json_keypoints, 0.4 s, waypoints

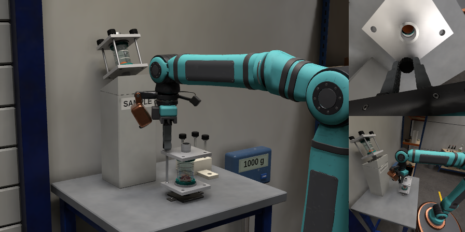R 503 233 161, 0 0 -100, -99 14 0, 24. Camera -888 584 529, 95 -25 -19, -26 -97 1
{"arm": {"points": [503.3, 233.0, 281.1, 525.1, 229.6, 161.1, 481.2, 236.1, 161.1]}}

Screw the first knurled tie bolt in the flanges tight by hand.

{"arm": {"points": [502.7, 231.6, 280.8, 507.3, 222.9, 160.8, 499.2, 241.2, 160.8]}}
